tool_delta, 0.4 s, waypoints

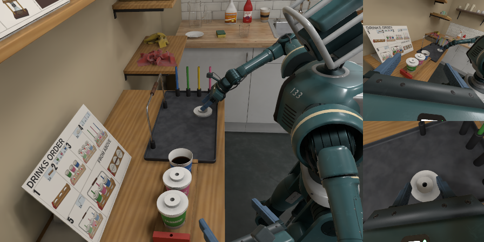R 74 777 1272, -66 75 10, 16 0 99, 64. L 75 498 383, -37 16 91, 92 0 38, 110. Base. Camera 827, -3 57 82, 100 5 0

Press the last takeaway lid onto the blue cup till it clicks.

R490500518 L500500500 B500500500
